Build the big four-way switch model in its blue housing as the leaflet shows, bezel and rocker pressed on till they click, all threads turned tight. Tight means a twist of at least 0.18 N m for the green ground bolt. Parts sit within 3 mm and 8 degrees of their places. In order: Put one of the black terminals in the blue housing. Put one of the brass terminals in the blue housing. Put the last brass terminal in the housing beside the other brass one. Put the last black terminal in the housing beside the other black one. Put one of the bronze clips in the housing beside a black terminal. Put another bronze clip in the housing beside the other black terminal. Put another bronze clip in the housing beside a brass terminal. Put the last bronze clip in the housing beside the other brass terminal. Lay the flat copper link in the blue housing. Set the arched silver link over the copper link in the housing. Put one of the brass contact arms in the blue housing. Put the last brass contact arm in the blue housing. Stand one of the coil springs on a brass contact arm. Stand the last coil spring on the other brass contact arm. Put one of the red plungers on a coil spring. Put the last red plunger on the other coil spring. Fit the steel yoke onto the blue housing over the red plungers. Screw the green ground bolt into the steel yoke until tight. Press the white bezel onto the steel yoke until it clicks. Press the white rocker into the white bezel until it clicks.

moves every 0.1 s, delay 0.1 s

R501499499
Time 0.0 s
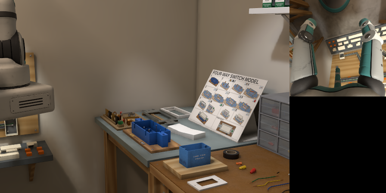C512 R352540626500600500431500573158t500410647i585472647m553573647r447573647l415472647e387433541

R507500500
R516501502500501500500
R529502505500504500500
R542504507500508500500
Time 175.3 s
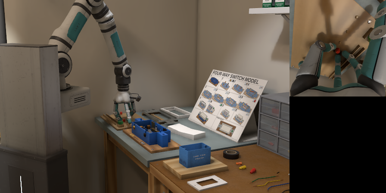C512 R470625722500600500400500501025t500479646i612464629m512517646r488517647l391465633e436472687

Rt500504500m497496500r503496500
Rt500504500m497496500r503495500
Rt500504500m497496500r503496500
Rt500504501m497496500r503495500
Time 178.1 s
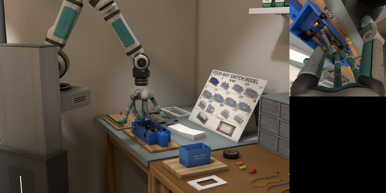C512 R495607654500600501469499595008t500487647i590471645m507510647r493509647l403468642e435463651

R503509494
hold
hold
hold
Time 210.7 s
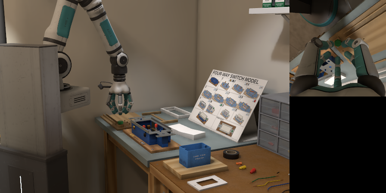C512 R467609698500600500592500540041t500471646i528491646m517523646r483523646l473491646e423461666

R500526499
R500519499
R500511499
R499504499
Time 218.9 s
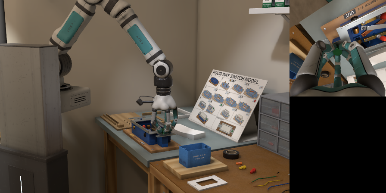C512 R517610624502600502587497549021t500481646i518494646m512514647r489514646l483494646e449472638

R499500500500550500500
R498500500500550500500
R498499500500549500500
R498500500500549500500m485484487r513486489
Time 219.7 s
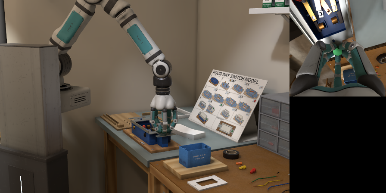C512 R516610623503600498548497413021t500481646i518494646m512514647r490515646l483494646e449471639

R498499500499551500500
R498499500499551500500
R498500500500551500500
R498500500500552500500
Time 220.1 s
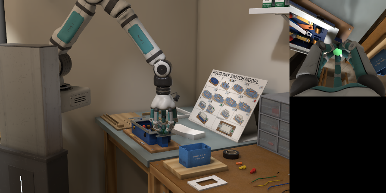C512 R516610623501600497484497401021t500481646i518493646m512514647r490514646l483494646e449471640

R498500500500552500500
R498500500500552500500
R498500500500553500500
R498500500499553500500
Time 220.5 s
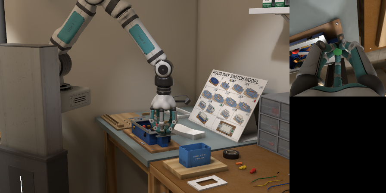C512 R516610623499600498420497441021t500481646i518493646m512514646r490514646l483494646e450472639

R499500500500548501500
R499499500500529501500i488507493r512486489l514504492
R498499500500510500500
hold
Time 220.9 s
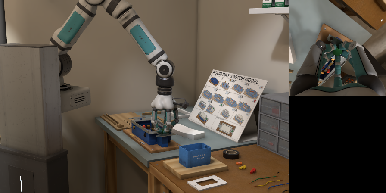C512 R516610624497600499400497501021t500481646i518493646m511514646r489514646l483494646e451472639

hold
Rt500507496i492505495m489489491r509490493l510503495
Rt500502499i498502499m497497498r503497498l503501499
Rt500499500i501500500m500501500r500501500l499500500
Rm500501500r500501500
R499499500i501500500m500501500r500501500
R499499500500497500500t500499500m500501500r500501500l499500500
R499499500501480499500t500497500i503499500m502503500r498503500l497499500
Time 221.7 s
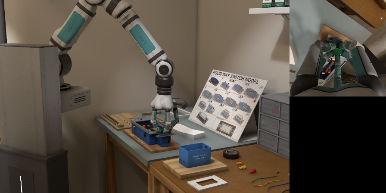C512 R516610624497600499400497502024t500478646i520492647m512516647r488516647l481493647e450472639

R500498500501463498500t500496499i504499499r498503499l496499499
R500498499501453498500
R500499500501448499500t500499500i502500500m502503500r498503500l498500500
R499499500501447500500
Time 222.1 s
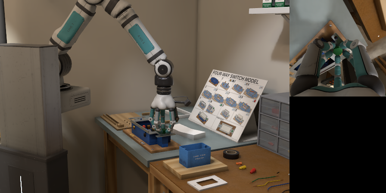C512 R516610623499600499410499457031t500475646i523492646m514518647r487518646l478492646e450472639

R499499500500446500500m501502500l499500501
R499499500500446500500
R499499501500446500500
R499499501500447500500
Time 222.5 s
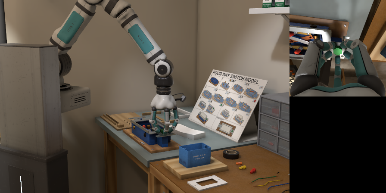C512 R516610623500600500469499405034t500475646i524492646m515520647r485520646l476492647e449472639

R499500500500448500500
R500500500500449500500
R499500500500449500500t500499501
R499499500500449500500
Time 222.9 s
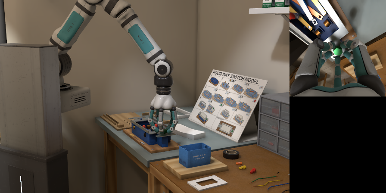C512 R516610623500600499545499411034t500476646i524492646m515521647r485520646l476492647e449472639

R499499500500449500500
R499499500500449500500
R499499500500449500500
R499499501500449500500
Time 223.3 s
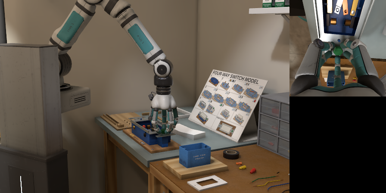C512 R516610623500600500594500467034t500474647i524492646m515521647r485520646l476492647e449471639

R500499501500449500500
R499500500500449500500
R499500500500449500500
R499499500500449500500
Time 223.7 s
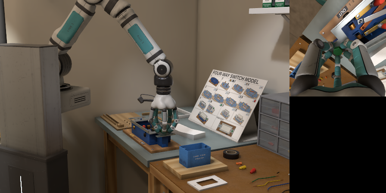C512 R516610623500600500591500542034t500474647i524492646m515521647r485520646l476492647e449471639

R500499501500449500500
R499499500500449500500
R499499500500449500500
R499500500500449500500
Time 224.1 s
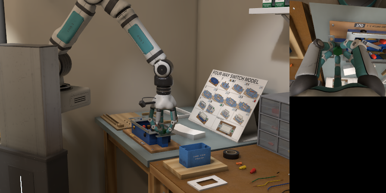C512 R516609624500600501537499593034t500474647i524492646m514521647r485520646l476492647e449472639

R499500501500448500500
R499499501500449500500
R499499500500467499500
R499499500500487499500
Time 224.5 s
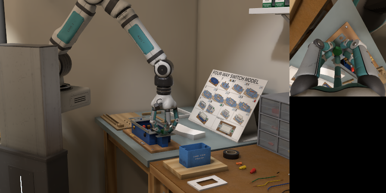C512 R516610624499600501462499592034t500474647i524492646m515520647r485520646l476492647e450472639

hold
hold
R499500500t500502500m499499500r501499500l501501500
R499501500t500506500i496501500m497496500r503497500l505502500
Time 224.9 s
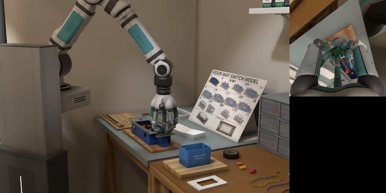C512 R516610624500600501451500587034t500475647i524492646m515520647r485520646l476492647e449472639

Rr503496500
Rt500506500i496502500m497496500r503496500l505502500
Rt500506500i496502500m497496500r503496500l505502500
R499499500500504500500t500502500i496502501m497496500r500500499l501500500
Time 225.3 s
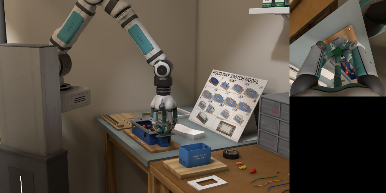C512 R516610624500600501451500587025t500480647i520493646m512517647r487517647l480494647e450472639

R499499500500522500500t500500499i496501500m499499499r500500499
R499500500500541500500t500504498i499500499m498497498r502497498l503501498
R499500501500549500500t500512495i490503494m492489493r508488494l514504493
R499500501500551500500t500519491i480507487m485481486r514479487l524508486
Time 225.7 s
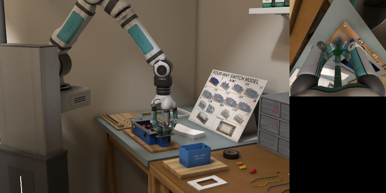C512 R516610623500600501490499600024t500481647i518494647m513516647r488518647l481494647e449472639

R499499500500551500500t500524485i473510480m480475478r518474480l530509479
R499499501500551500500t500523486i474510481l529509480
R499499501500552500500t500522486m479476479
R500499501500552500500
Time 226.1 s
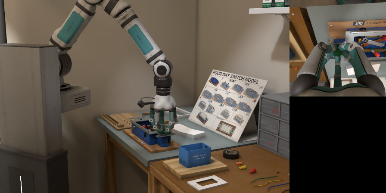C512 R516610623501600500562500578020t500484647i516495645m512514646r488516646l483495646e449472639

R500499500500551500500
R500499500500551500500
R500499500500551500500
R500499500501551500500
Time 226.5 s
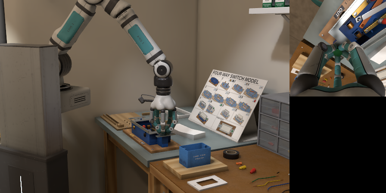C512 R516610624500600500599500513020t500484647i516495645m512514646r488516646l483495646e450472639

R500499499501552500500
R499499499500552500500m478477479r519476481
R499499499500551500500
R499499499500551500500
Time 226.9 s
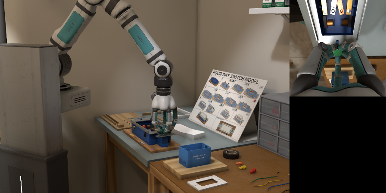C512 R516610624500600500580500440020t500484647i516495645m513514647r489516646l483495646e450472639

R499499499500551500500
R499499499500551500500
R498499499500552500500i475510482m477478479l528508481
R498499499500552500500
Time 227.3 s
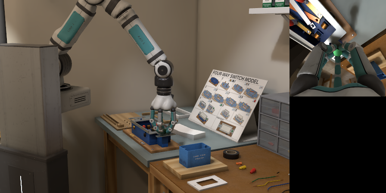C512 R517610624500600500516500401020t500484647i516494645m513514646r489516646l483495646e450472639

R498499499500551500500
R498499499500551500500
R497499499500552500500
R497499499500552500500
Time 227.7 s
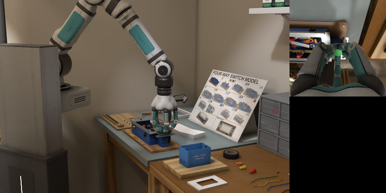C512 R517610624500600500443500418020t500484647i516495645m512515646r489516646l483494646e450472639

R497499500500553500500
R497499500500554500500
R497499500500552500500i475510482m476478479r519476480l528509481
R497499500499534500500
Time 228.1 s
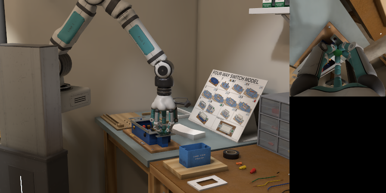C512 R517610623500600501400500493020t500484647i516495645m512515646r488516646l483494646e450472639

hold
R497499501500502500500
Rr520477480
hold
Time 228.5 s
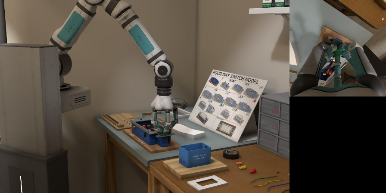C512 R517610623500600500400500504020t500484647i516495645m512515647r488515646l483494646e450472639

Rt500517490i480508486m482481484r517481485l523508485
R497498501t500507496i492503495m492493495r507492495l509503495
Rt500499500i500500501m500500501r500500501l500500501
Ri501500500m500501500r500501500l499500500
Rr500501500
Rt500500499i500501499m500501499r500501499l500500499
R498499500500497500500t500499499i501500499m501502499r499502499l498500499
